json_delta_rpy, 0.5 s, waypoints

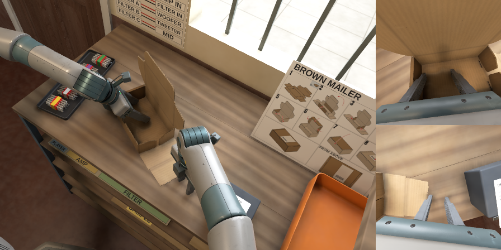R 612 -36 13, 0 -3 -100, -9 -100 3, 39. L 645 284 19, 57 -6 -82, -10 -100 0, 79. Base. Camera 334 -271 888, 40 39 -83, 79 -60 10

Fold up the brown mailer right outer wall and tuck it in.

{"right": {"position": {"x": 2.7, "y": 15.5, "z": 18.3}}, "left": {"position": {"x": 2.1, "y": 1.7, "z": -10.6}, "rotation": {"roll": -0.3, "pitch": 0.7, "yaw": 0.0}, "grip": 0.63}}
